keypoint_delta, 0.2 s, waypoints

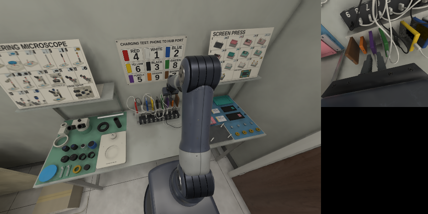R 62 572 627, -8 91 41, -98 1 -21, 16. Base. Head -12 48. Camera 762, 0 74 67, 100 0 0

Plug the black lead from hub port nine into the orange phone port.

R499489492510505485511508482 B500500500 E500500
